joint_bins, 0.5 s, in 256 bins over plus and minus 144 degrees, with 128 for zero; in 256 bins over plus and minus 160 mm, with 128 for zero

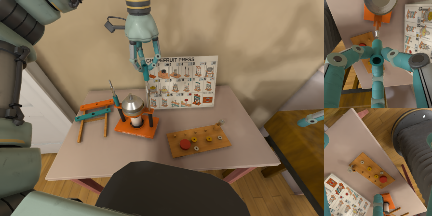R joints 125 73 -93 121 -121 143 46, 333 -371 340, 0 0 -100, -64 77 0, 142, tips 0 -82 147, 71 41 147, -71 41 147. L joints 117 31 -90 91 -114 129 52, 488 152 375, 1 0 -100, 81 59 1, 14, tips 0 14 147, 15 -8 147, -13 -8 146. Torso joints 325. Base. Camera 104 14 599, 67 14 -73, 20 -98 0

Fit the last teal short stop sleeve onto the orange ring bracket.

128 128 128 128 128 128 128 255 128 128 128 128 128 128 128 128 128 126 128 127 130 127 127 130 0 128 128 128 128 128 128 128 128 128 128 128 128 128
